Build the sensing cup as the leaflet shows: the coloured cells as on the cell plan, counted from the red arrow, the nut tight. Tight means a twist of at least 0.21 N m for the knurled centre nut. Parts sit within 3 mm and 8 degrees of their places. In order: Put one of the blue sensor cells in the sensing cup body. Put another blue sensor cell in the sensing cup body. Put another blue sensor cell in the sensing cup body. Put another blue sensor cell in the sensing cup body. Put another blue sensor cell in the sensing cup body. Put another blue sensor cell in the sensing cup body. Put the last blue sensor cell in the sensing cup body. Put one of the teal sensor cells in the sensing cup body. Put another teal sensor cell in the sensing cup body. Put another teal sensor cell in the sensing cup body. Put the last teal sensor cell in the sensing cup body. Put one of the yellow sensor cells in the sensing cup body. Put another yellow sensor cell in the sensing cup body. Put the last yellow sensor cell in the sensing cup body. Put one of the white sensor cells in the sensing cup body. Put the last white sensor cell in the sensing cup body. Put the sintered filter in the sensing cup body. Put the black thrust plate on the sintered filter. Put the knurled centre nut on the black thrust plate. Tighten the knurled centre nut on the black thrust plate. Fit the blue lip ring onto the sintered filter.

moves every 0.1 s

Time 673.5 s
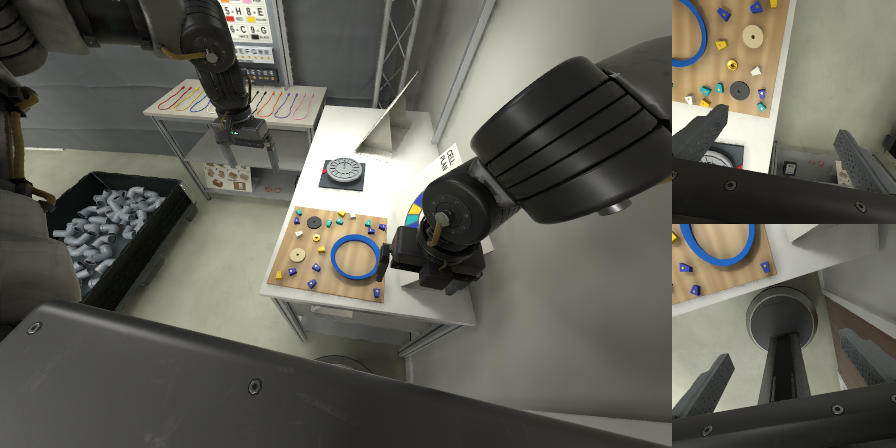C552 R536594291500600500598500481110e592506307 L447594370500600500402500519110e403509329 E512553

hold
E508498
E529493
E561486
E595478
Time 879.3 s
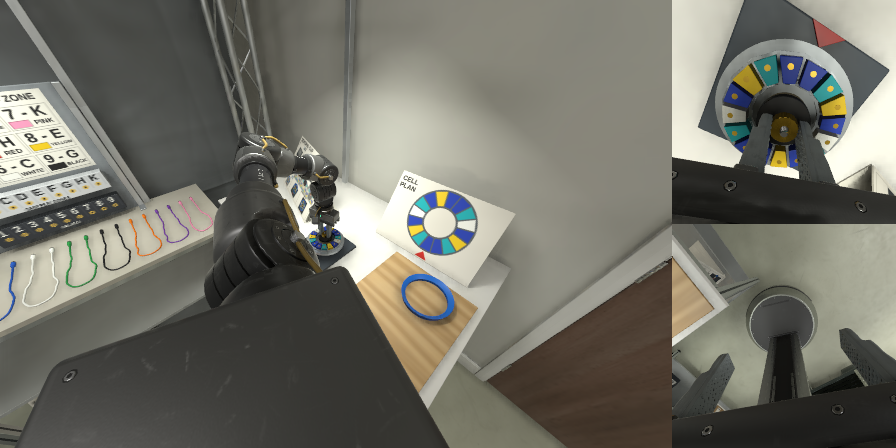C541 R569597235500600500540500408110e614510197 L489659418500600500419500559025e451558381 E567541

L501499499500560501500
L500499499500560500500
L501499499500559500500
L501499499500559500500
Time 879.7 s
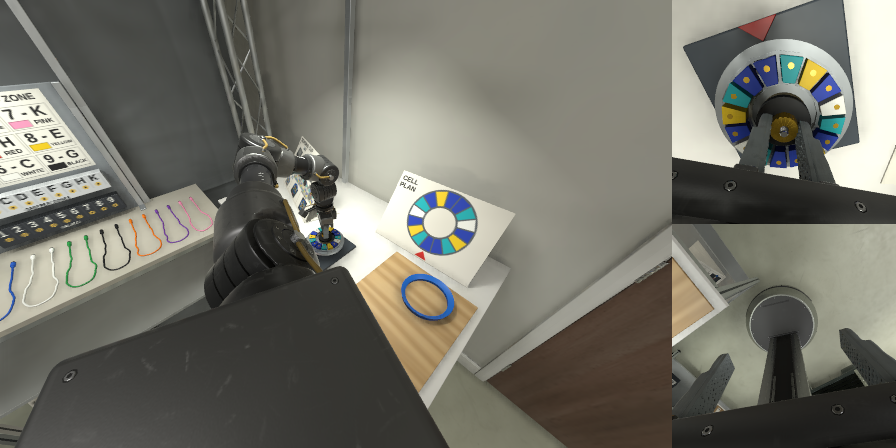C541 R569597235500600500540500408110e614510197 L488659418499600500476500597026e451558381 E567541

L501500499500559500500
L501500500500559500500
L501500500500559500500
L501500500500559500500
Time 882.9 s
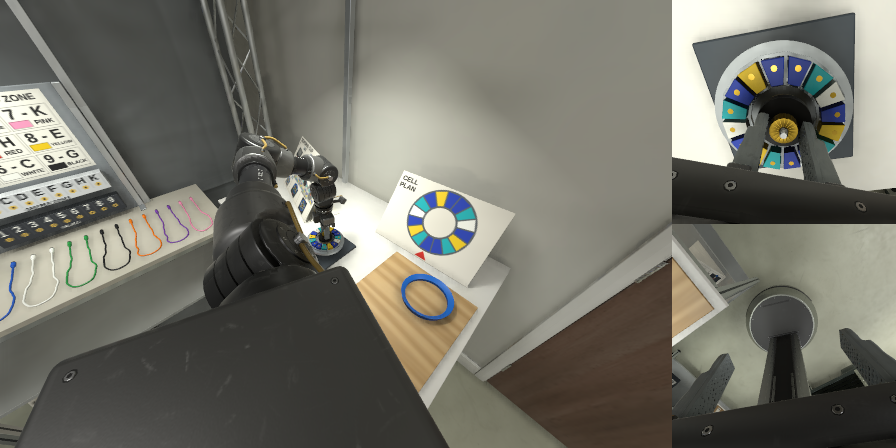C541 R569597235500600500540500408110e614510197 L489659418500600501545501411032e451558381 E567541

L500499500500441500500
L500500499500441500500
L500500499501441500500
L500500499501441500500
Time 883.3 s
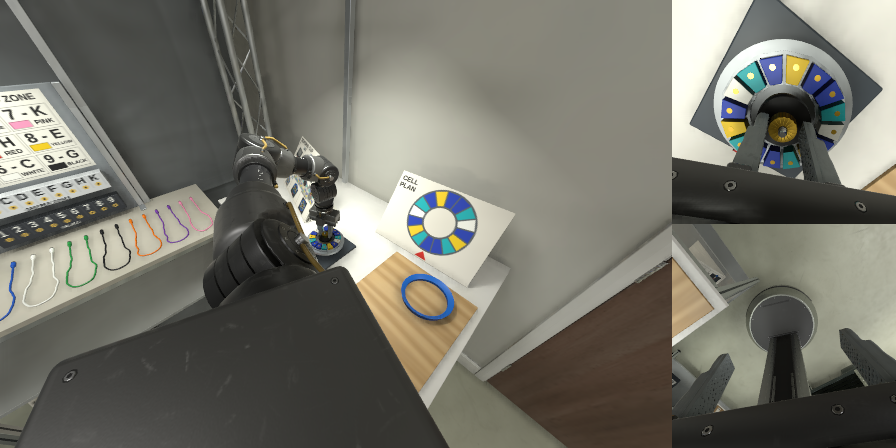C541 R569597235500600500540500408110e614510197 L489659418500600501595501469032e451558381 E567541

L500499500500441500500
L499500500500441499500
L500500500500442499500
L499500500500442500500
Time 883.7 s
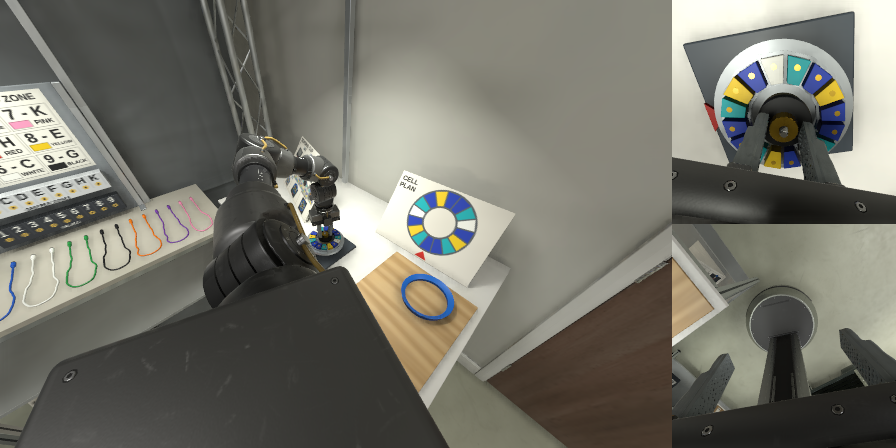C541 R569597235500600500540500408110e614510197 L489659418500600501589500545032e451558381 E567541

L500499500500441500500
L500500500500441500500
L500500499500441500500
L500500499500441500500
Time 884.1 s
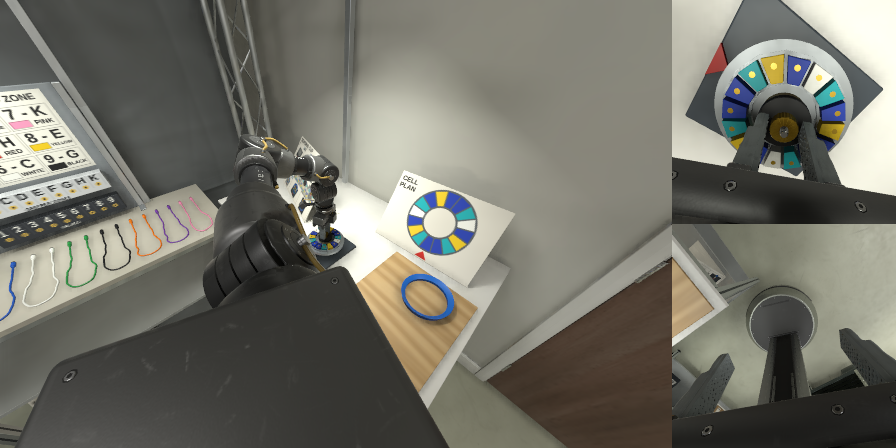C541 R569597235500600500540500408110e614510197 L488659418499600500531500595032e451559381 E567541

L500499500500441500500
L500499500500441499500
L500500499500442499500
L500500499500441500500e500497501
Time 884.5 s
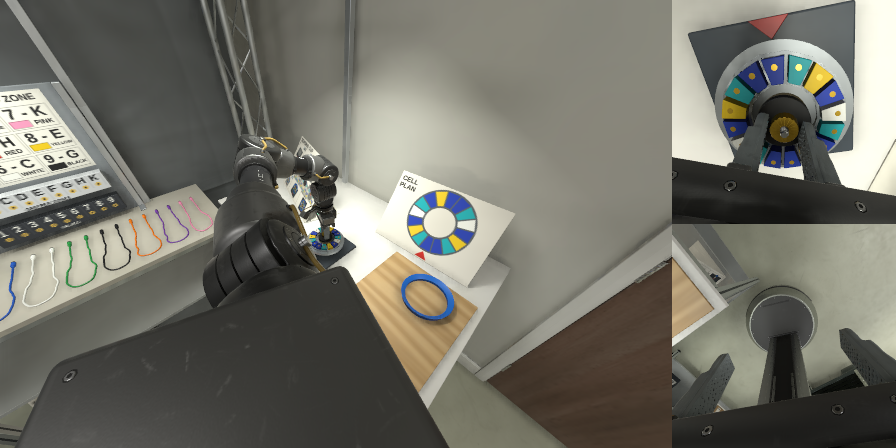C541 R569597235500600500540500408110e614510197 L488659418500600500464500593032e451559381 E567541

L501500500500441500500
L501499500500441499500
L500500499500442499500
L500499500500443500500
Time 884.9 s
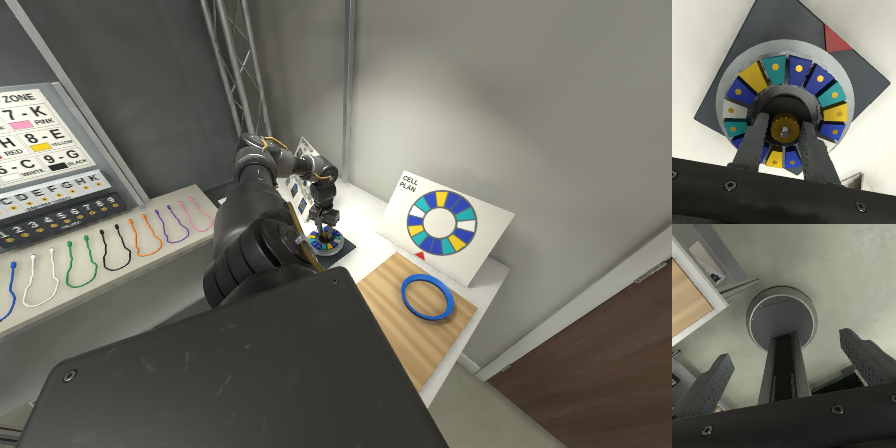C541 R569598235500600500540500408110e614510197 L489659418500600500405500531032e451558381 E567541

L500500500500452500500
L500500500500464500488
L500500500500480500500
hold
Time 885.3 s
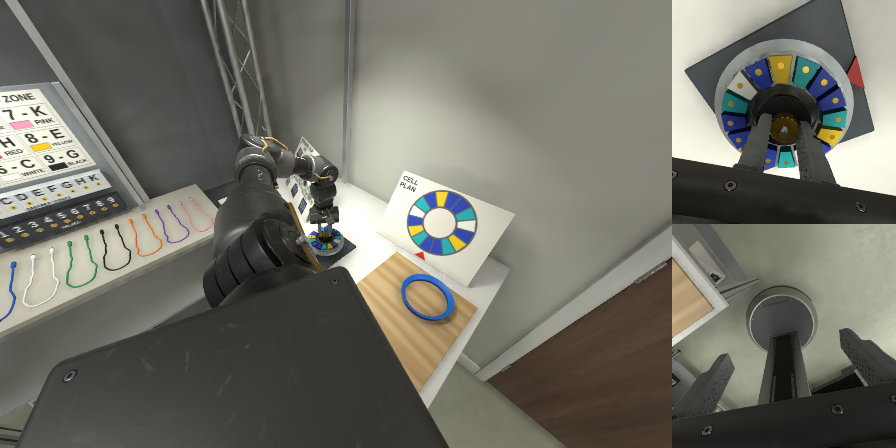C541 R569597235500600500540500408110e614510197 L489659418500600500401500489026e451559381 E567541

hold
hold
hold
L501499499500511499500
L501499499500523500500
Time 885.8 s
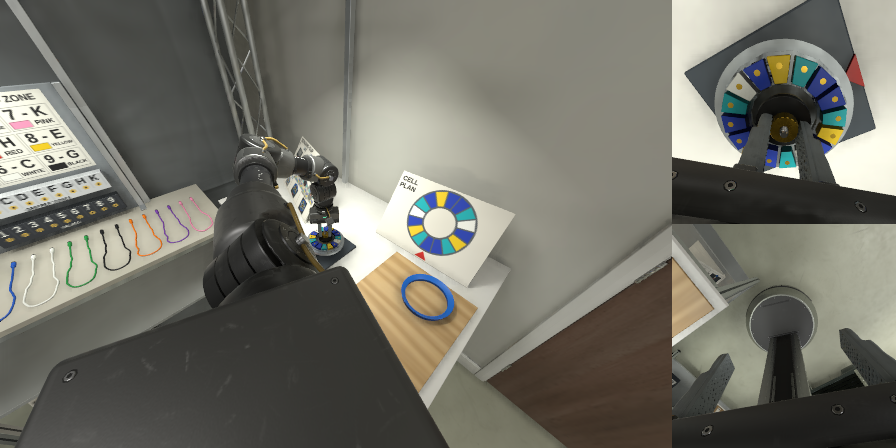C541 R569597235500600500540500408110e614510197 L489659418500600500400500497026e451559381 E567541

L501499499500539500500
L501499499500551500500
L501499499500558500500
L501499499500559500500
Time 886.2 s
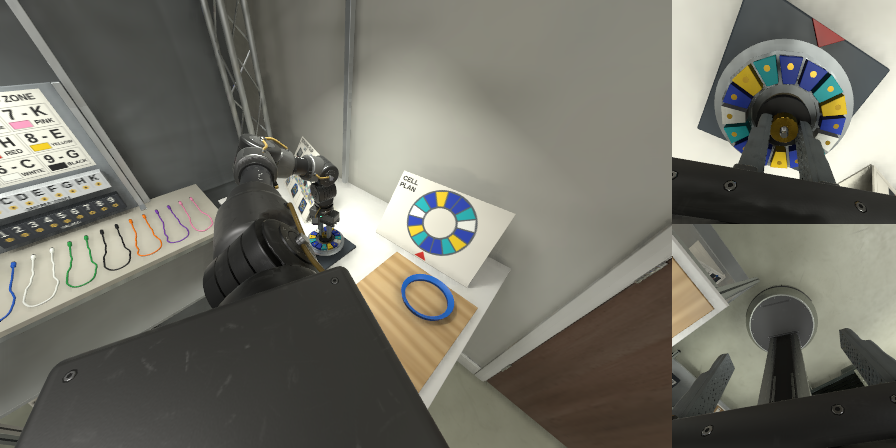C541 R569597235500600500540500408110e614510197 L489659418500600500419500559026e451559381 E567541

L501499499500559500500
L501499499500560500500
L500499499500560501500
L500499499500559501500
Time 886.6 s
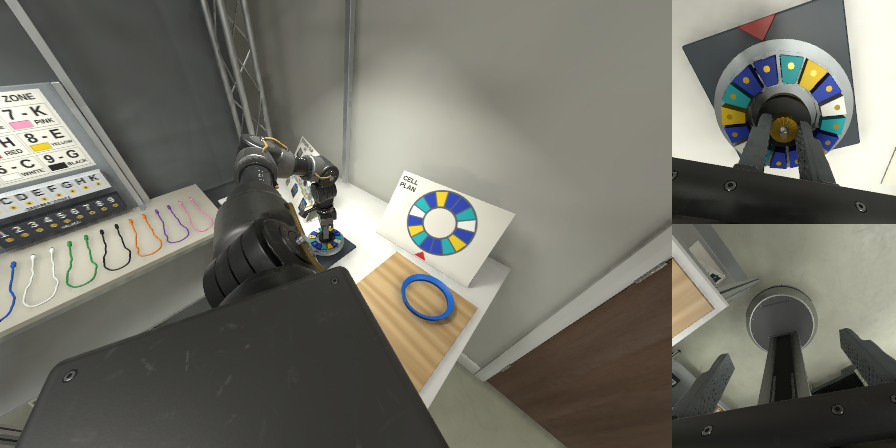C541 R569597235500600500540500408110e614510197 L489659418500600500476500597026e452559381 E567541

L501499499500559500500
L501499500500559500500
L501500500500559500500
L500500500500559500500
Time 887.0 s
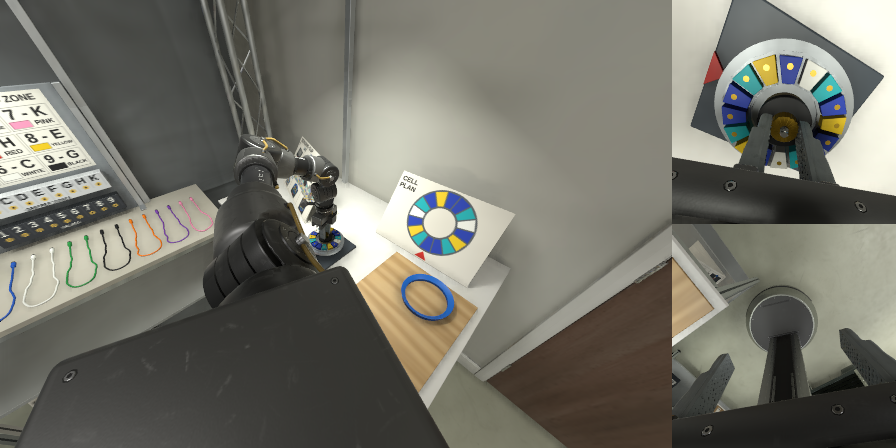C541 R569597235500600500540500408110e614510197 L489659418499600500559500581026e452559381 E567541

L500500500500559500500
L500500500500559501500
L500500500500559501500
L501500500500559500500
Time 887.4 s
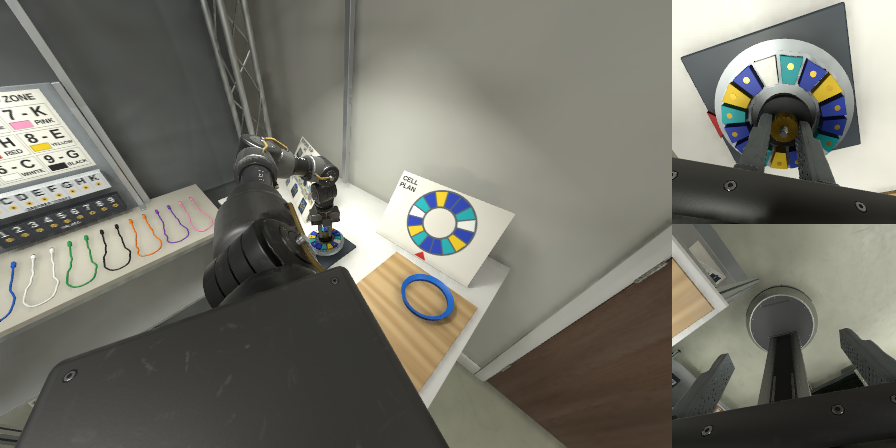C541 R569597235500600500540500408110e614510197 L488659418499600501599501515026e451559381 E567541

L501499500500559500500
L501499500500559500500
L501500500500559500500
L501500500500559500500
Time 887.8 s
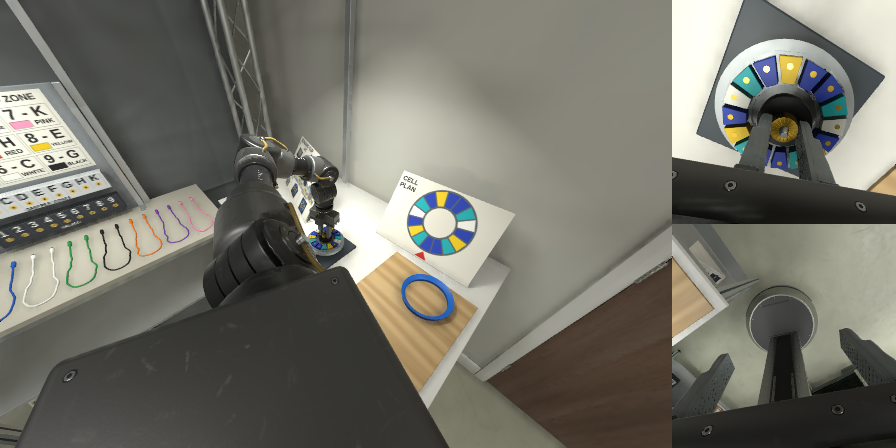C541 R569597235500600500540500408110e614510197 L489659418500600501580501440026e451559381 E567541

L501500500500559500500
L501500500500558500500
L501500500500558500500
L501500500500559500500
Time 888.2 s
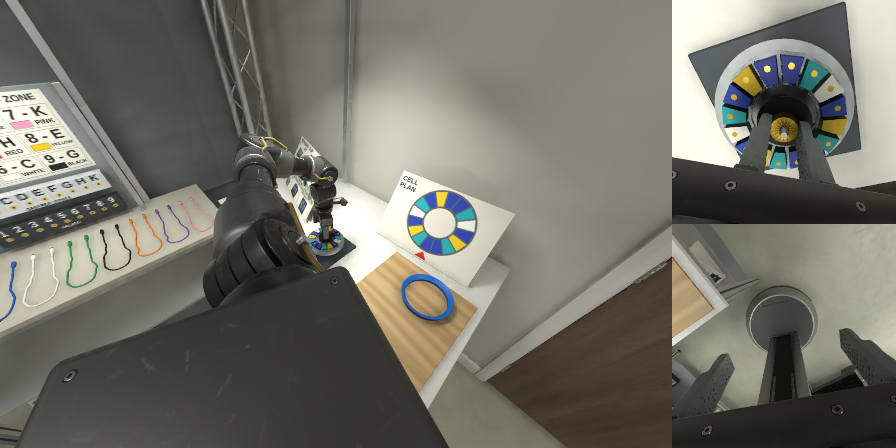C541 R569597235500600500540500408110e614510197 L489659418500600501515501401026e451558381 E567541

L501500500500560500500
L501500500500557500500
L501500499500547500500
L501500499500536500510
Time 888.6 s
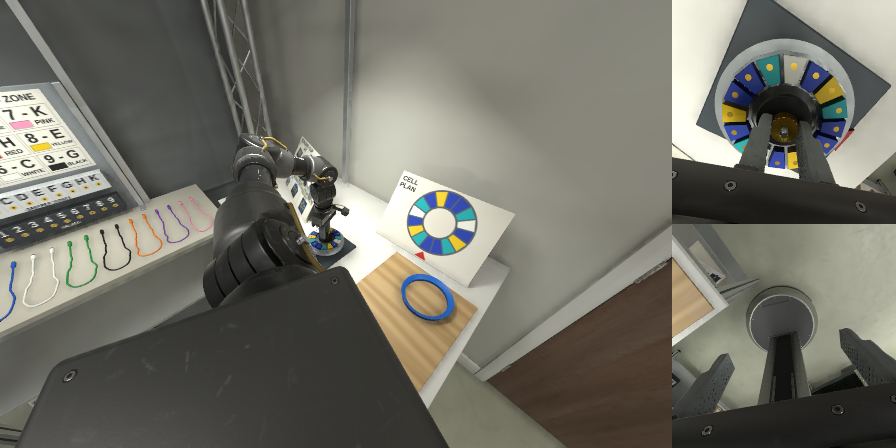C541 R569597235500600500540500408110e614510197 L488659418501600501453501412026e451558381 E567541

L501499499500521500507
hold
L500499500
L500500500500498500500
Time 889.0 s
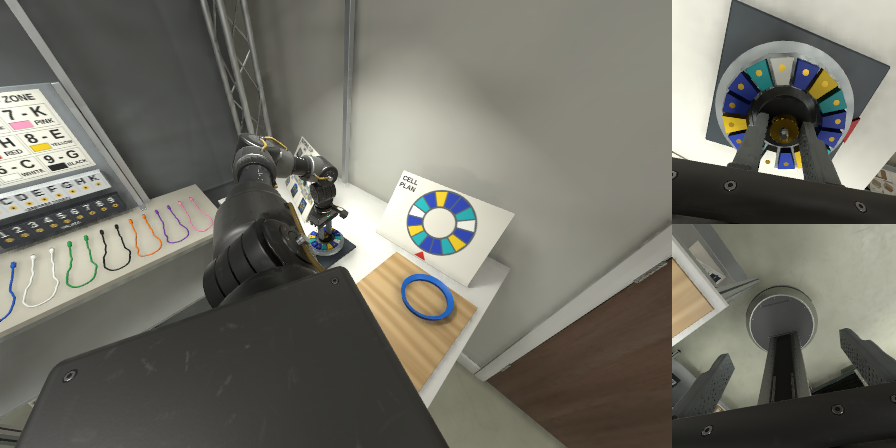C541 R569597235500600500540500408110e614510197 L489659418501600501437501422033e451558381 E567541

L500500500500489500500
L500500500500477500500
L500500500500461500500
L500500500500449500500
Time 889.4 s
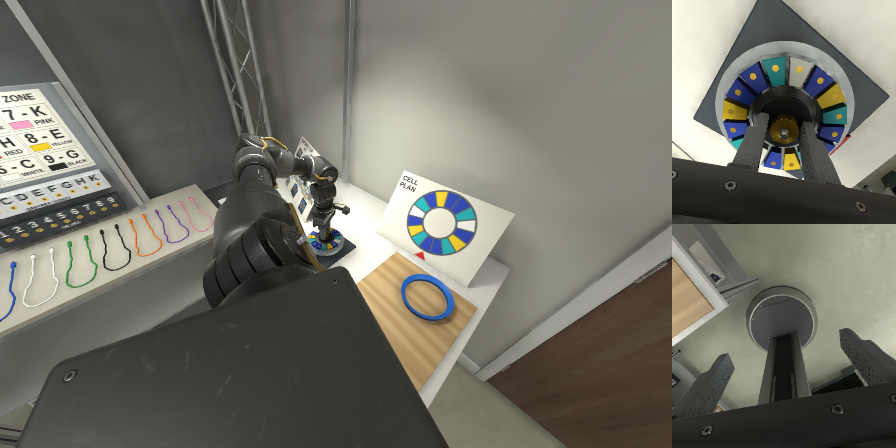C541 R569597235500600500540500408110e614510197 L489659418500600501469501405033e451558381 E567541

L500500500500443500500
L499500500500441499500
L499500500500441499500
L499499499500441500500
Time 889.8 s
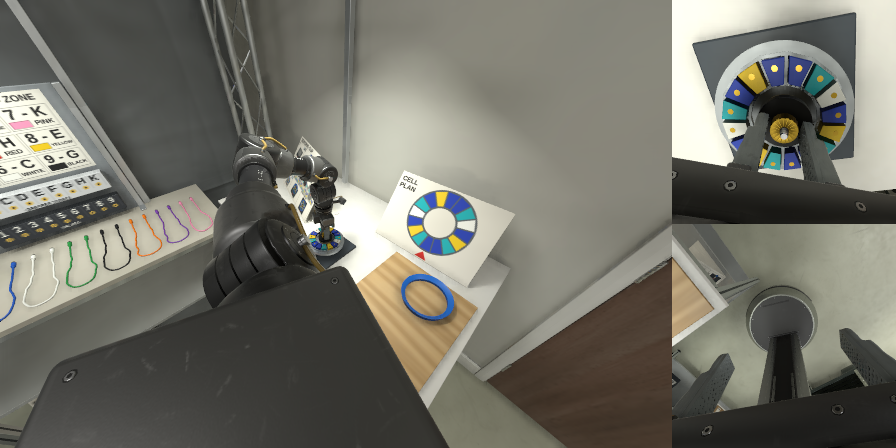C541 R569597235500600500540500408110e614510197 L489659419500600501536501407033e451558381 E567541

L500499499500441500500
L500500499500441500500
L500500500500441500500
L500500500500441500500
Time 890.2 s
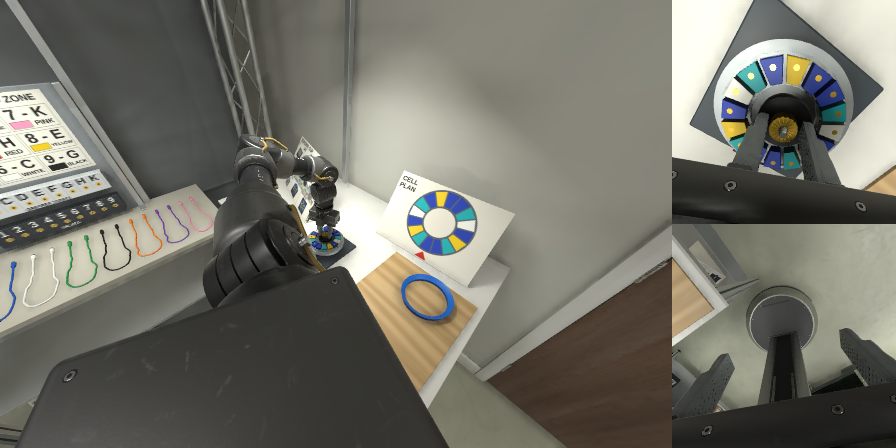C541 R569597235500600500540500408110e614510197 L489659418500600501595501469033e451559381 E567541

L500500500500441500500
L500500500501441500500
L500499500501441500500
L500499499500441499500
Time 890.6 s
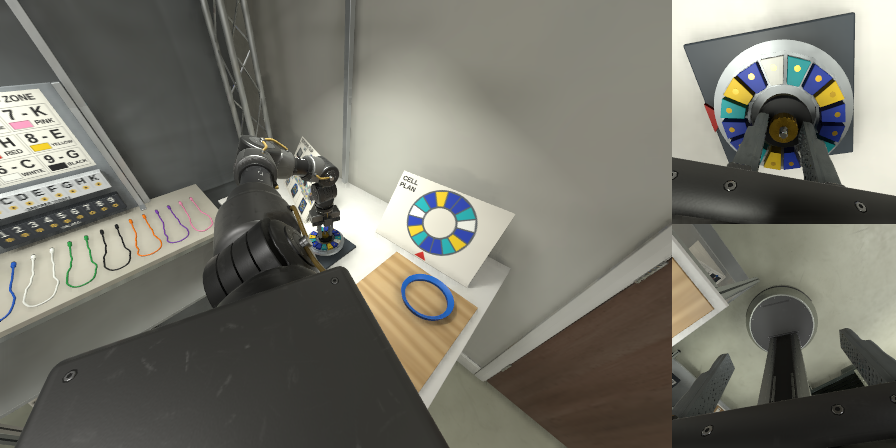C541 R569597235500600500540500408110e614510197 L489659418499600501593501536033e451559381 E567541

L500499499500441499500
L500500500500441500500
L500500500500441500500
L500500500500442500500
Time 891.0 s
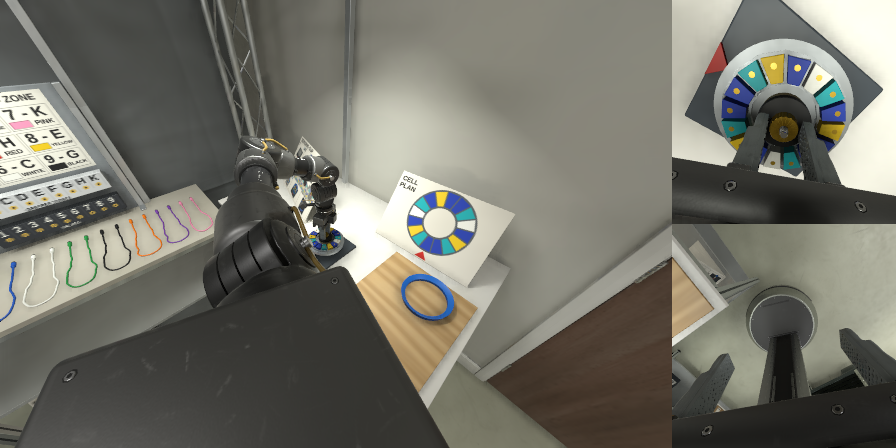C541 R569597235500600500540500408110e614510197 L489659418499600501531500595033e451560381 E567541

L500500499500442499500
L500500499500441499500
L500500499500441500500
L500499500500441500500e501498501
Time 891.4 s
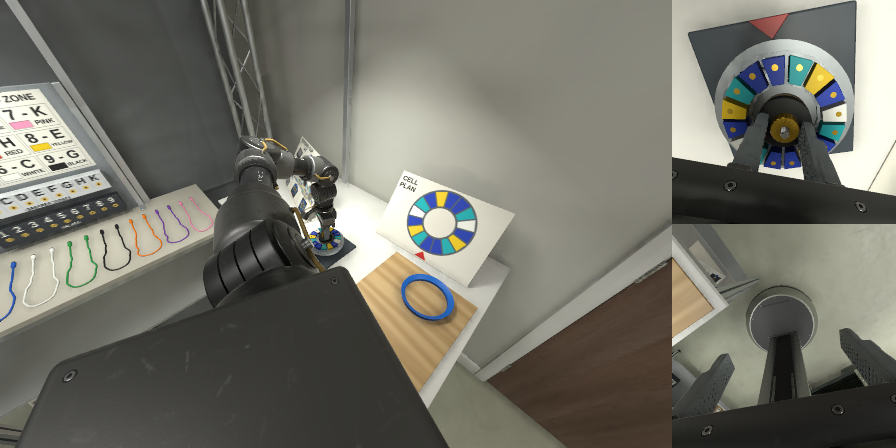C541 R569597235500600500540500408110e614510197 L489659418499600500455500589033e451560381 E567541

L501500500500441500500
L500499500500441499500
L500500499500442499500
L500499500500443499500
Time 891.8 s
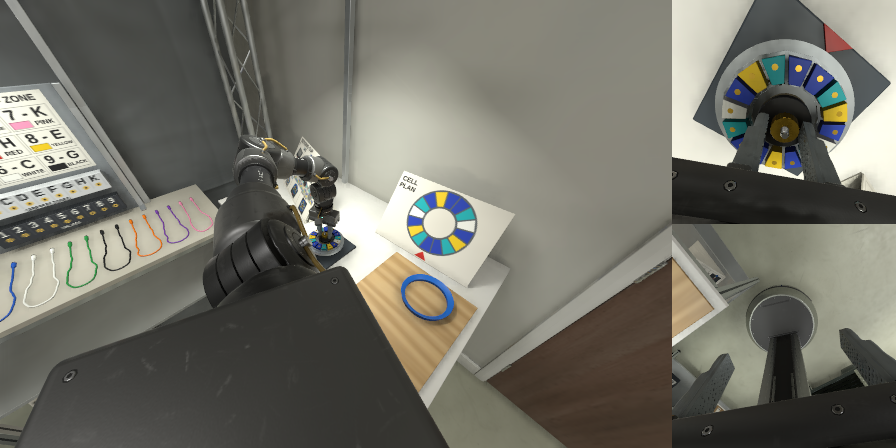C541 R569598235500600500540500408110e614510197 L489660418500600500409500540033e451559381 E567541

L500500500500452500500
L500500500500464500488
L500500500500480500500
hold
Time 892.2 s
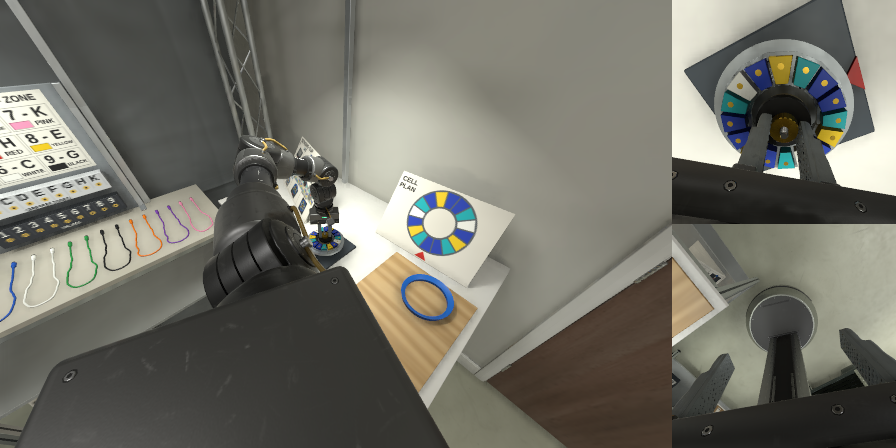C541 R569598235500600500540500408110e614510197 L488660418500600500401500490027e451559381 E567541

hold
L501499500500500500500
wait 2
L501499500500511500500
L501499499500524500500
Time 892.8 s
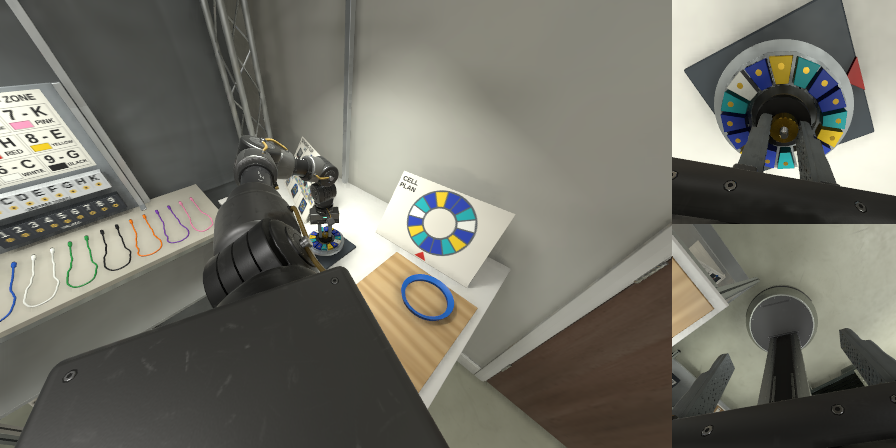C541 R569598235500600500540500408110e614510197 L489660418500600500401500489027e451559381 E567541

L501500499500540500500
L501500499500551500500
L501500499500558500500
L501500499500559500500
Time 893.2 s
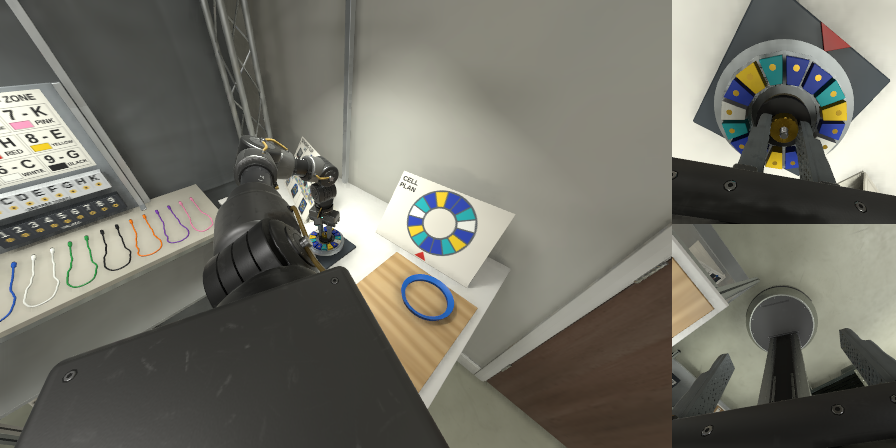C541 R569598235500600500540500408110e614510197 L489660418500600500414500551026e451559381 E567541

L501500499500559500500
L501500500500559500500
L501500500500559501500
L501500500500560501500
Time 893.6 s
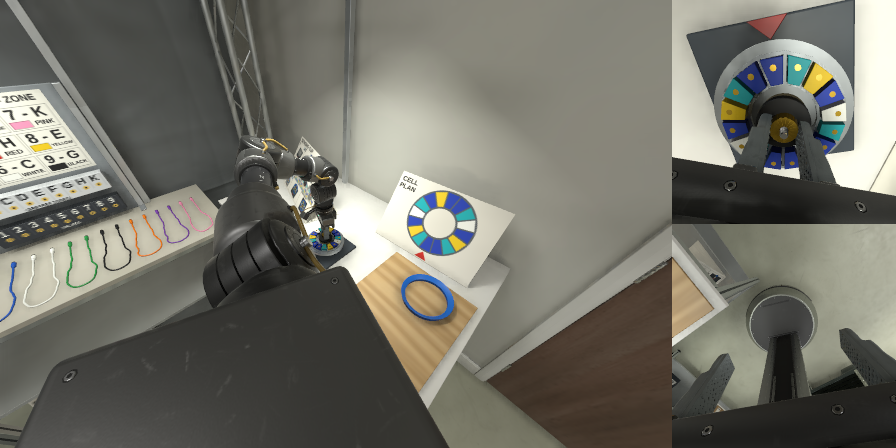C541 R569598235500600500540500408110e614510197 L489660418500600500465500594026e452560381 E567541

L501500500500560500500
L501500500500560500500
L501500500500560500500
L501500500500559500500
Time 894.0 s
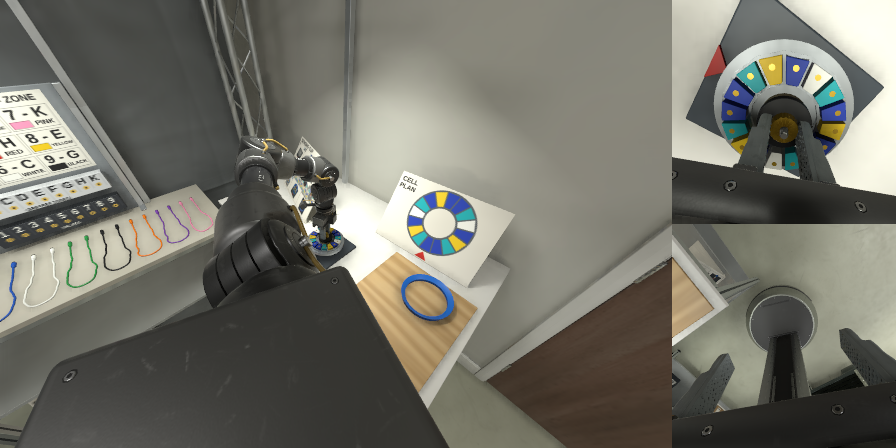C541 R569598235500600500540500408110e614510198 L489660418499600501551500586026e452560381 E567541

L501500500500559500500
L501500500500559500500
L501500500500560500500
L501500500500560501500
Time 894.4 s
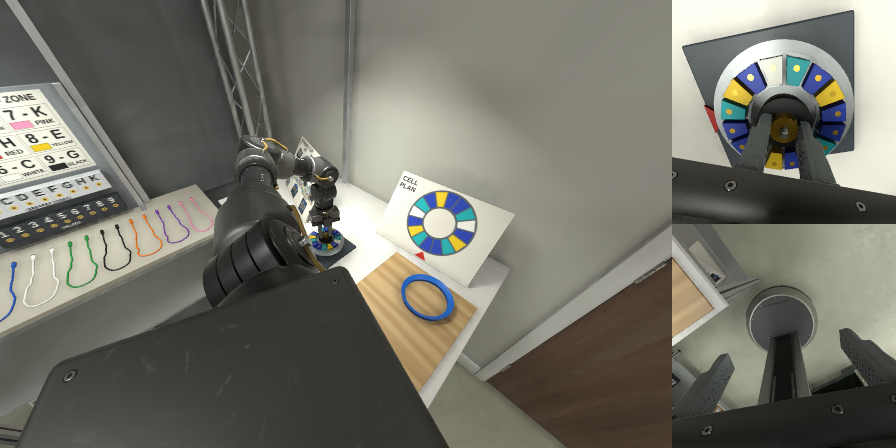C541 R569598235500600500540500408110e614510198 L489660419500600501597500525026e451559381 E567541

L501500500500560501500
L501500500500559500500
L501500500500560500500
L501500500500560500500
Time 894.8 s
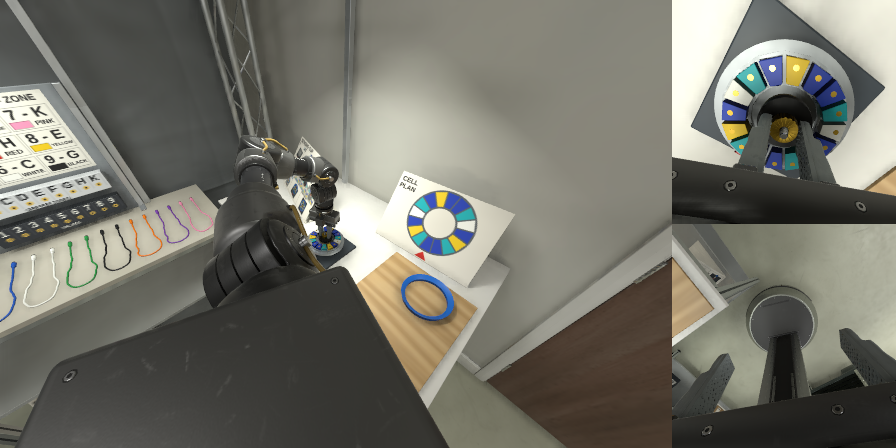C541 R569598235500600500540500408110e614510198 L489660419500600501586501449026e451559381 E567541

L501500500500559500500
L501500500500559500500
L501500500500559500500
L501500500500559500500
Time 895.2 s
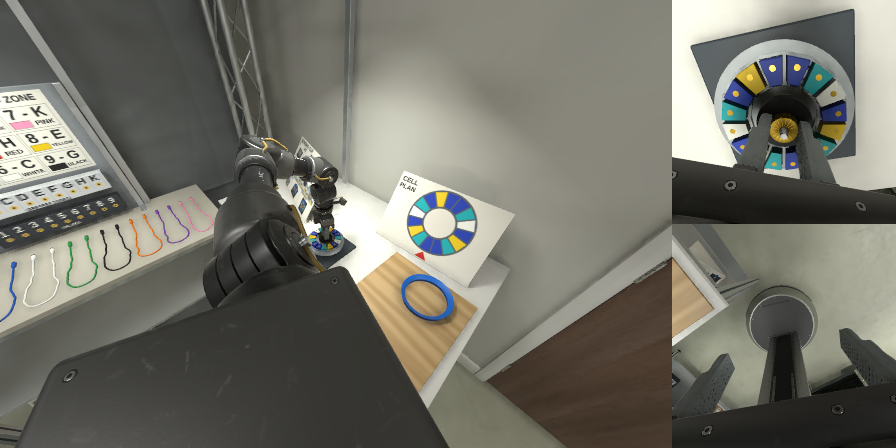C541 R569598235500600500540500408110e614510198 L489660419500600501524501403026e451559381 E567541

L501500500500559500500
L501500500500557500500
L501500500500548500500
L501500500500536500510
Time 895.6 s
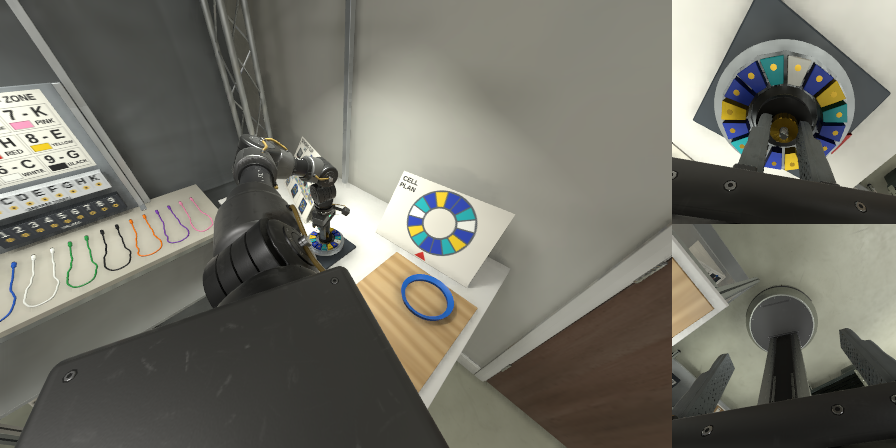C541 R569598235500600500540500408110e614510198 L489660418500600501453501412026e451559381 E567541

L501500500500520500507
hold
hold
L499499499500498500500
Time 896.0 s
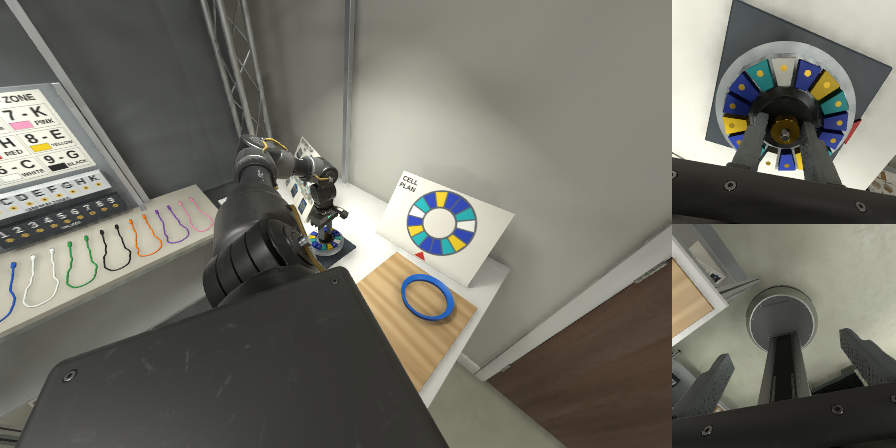C541 R569598235500600500540500408110e614510197 L489660418501600501438501422033e451559381 E567541

L499499499500489500500
L499499499500477500500
L500500500500461500500
L500500500500450500500
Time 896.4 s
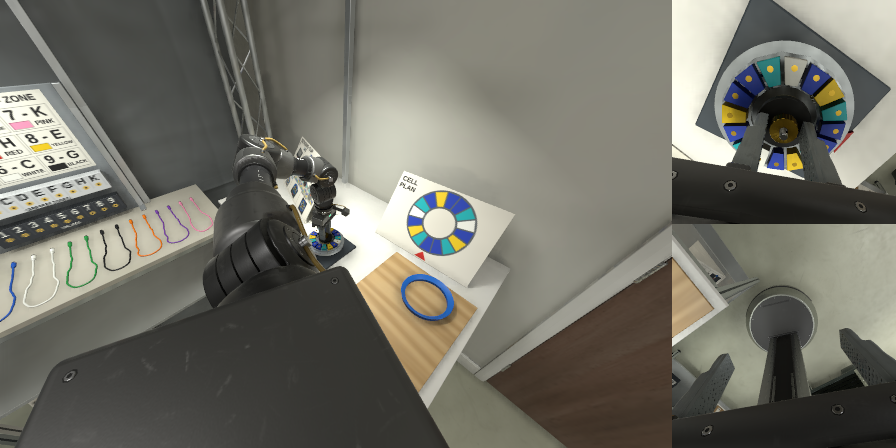C541 R569598235500600500540500408110e614510198 L489660418501600501461501408033e451559381 E567541

L500500500500443500500
L500500500500441499500
L500500500500441499500
L499500500500442500500
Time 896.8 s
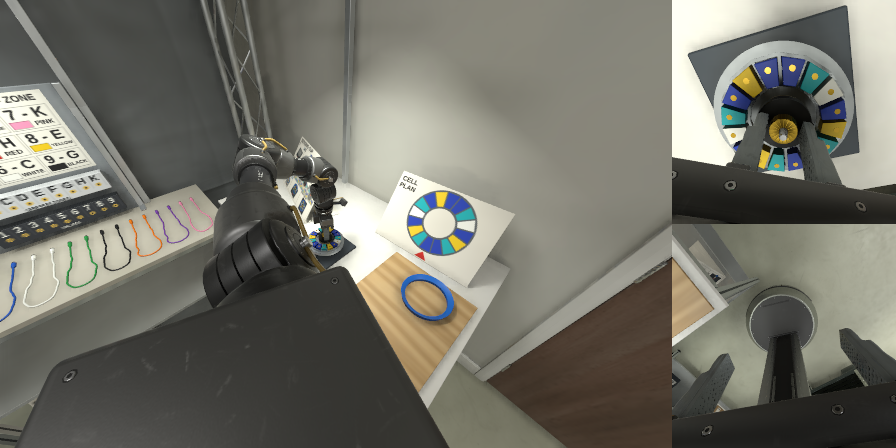C541 R569598235500600500540500408110e614510197 L489660418501600501527501404033e451559381 E567541

L500499500500442500500
L500500500500441500500
L500500499500440500500
L500500499500441500500
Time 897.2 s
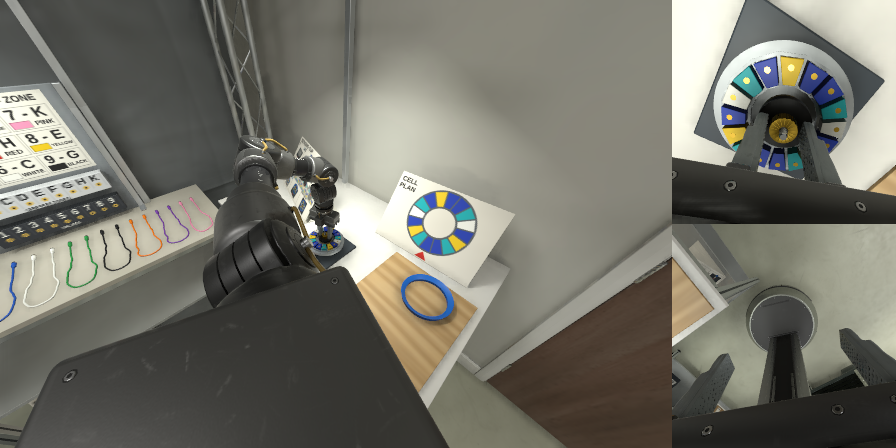C541 R569598235500600500540500408110e614510197 L489660418500600501592501460033e451559381 E567541

L500499500500441500500
L500499500500441500500
L500500499500441500500
L500500499501441500500
